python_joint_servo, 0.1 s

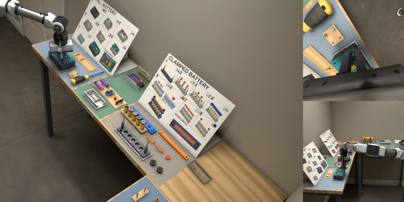R joints -41 107 98 93 -107 -81 -118, 782 -47 64, 0 0 -100, -93 36 0, 13. Torso joints 567. Base. Camera 144 -1223 1111, 56 46 -69, 74 -65 17
arm.servo_j([-0.722, 1.876, 1.710, 1.626, -1.868, -1.418, -2.066])
arm.gripper.move(0.013)
torso.move(0.567)
base.move(0.000, 0.000, 0.000)

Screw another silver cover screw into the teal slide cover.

arm.servo_j([-0.723, 1.876, 1.710, 1.626, -1.868, -1.418, -2.065])
arm.gripper.move(0.000)
